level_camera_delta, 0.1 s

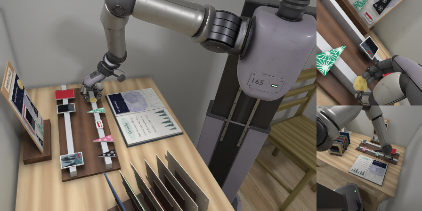R -195 578 767, -1 100 0, -94 -1 -34, 23, tips 13 22 104, 20 58 106, 5 57 106, -8 34 55. Base. Camera 623, 7 61 79, 99 -11 0

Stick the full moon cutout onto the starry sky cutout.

R499507501500500500499t500500501i500499500m500500500r500500500
